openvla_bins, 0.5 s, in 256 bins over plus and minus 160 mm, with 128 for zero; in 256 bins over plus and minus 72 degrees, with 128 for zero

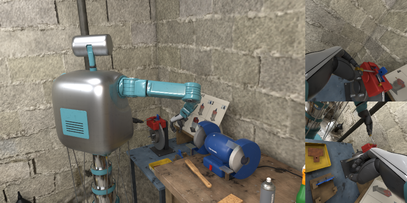R 163 194 1675, 13 89 43, -85 -12 51, 20, tips 15 30 124, 21 64 125, 4 64 125. L -81 140 1777, 88 13 46, 44 15 -88, 1, tips 16 -35 124, 16 -57 125, 7 -45 63. Base. Camera 909, -5 -96 -29

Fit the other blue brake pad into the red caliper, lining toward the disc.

141 180 133 129 71 108 54 128 128 128 128 128 128 128 128 128 128 128 128 128 128 128 0 128 128 128 128 128 128 128 128 128 128 128 128
